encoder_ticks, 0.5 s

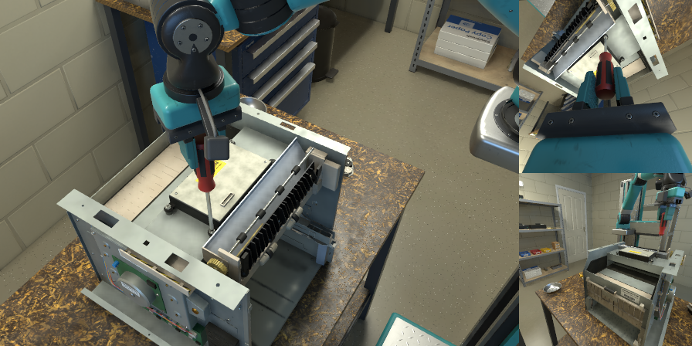R joints -50 40 68 1 71 -103, 594 326 494, 0 0 -100, 47 88 0, 27. Torso joints 904. Camera 278 664 941, 38 -57 -73, -83 -55 0
1483,2506,2826,2054,2858,875,27,904

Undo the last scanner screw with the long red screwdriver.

1482,2514,2817,2054,2858,251,17,903
